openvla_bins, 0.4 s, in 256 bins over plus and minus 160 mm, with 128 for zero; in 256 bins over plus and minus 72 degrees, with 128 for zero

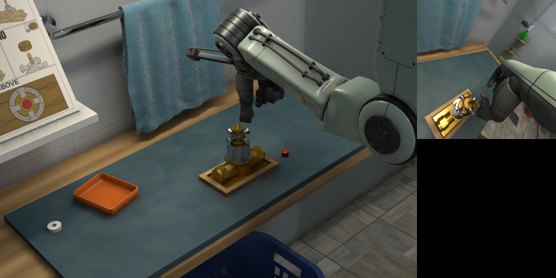R 98 -54 1324, 5 84 54, 42 -51 75, 19, tips 22 30 129, 23 83 130, 8 53 90, -13 48 79. Camera 814, -6 -85 -53

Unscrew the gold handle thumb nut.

106 134 115 130 167 152 43 128 128 128 128 128 128 128 128 128 128 128 128
